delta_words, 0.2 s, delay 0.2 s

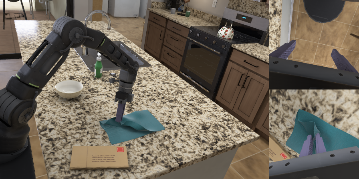R 7 662 872, -8 96 -25, 31 26 91, 11. L -620 483 841, 0 100 0, -89 0 -46, 110. Camera 697, 6 49 87, 99 -13 0

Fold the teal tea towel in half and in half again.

R right 2 down 1 away 3 tipaway 0 close 7 L right 0 tipaway 0
